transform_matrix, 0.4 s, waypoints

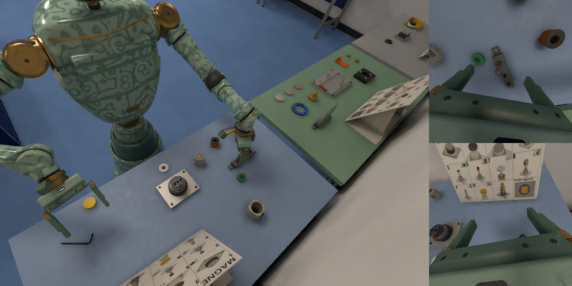R 516 -323 169, 81 12 -57, 15 -99 0, 110. L 583 247 100, 10 2 -99, -82 57 -7, 109. Base. Camera 846 -204 855, -38 42 -82, 63 77 10
right matrix: 0.561 0.149 0.814 0.516 0.086 -0.989 0.122 -0.323 0.824 0.002 -0.567 0.169; gripper: 0.110
left matrix: -0.563 -0.820 0.101 0.583 -0.823 0.567 0.024 0.247 -0.077 -0.069 -0.995 0.100; gripper: 0.109
base: 0.000 0.000 0.000

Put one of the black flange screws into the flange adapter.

left matrix: -0.044 -0.999 0.007 0.593 -0.999 0.044 0.005 0.283 -0.005 -0.006 -1.000 0.085
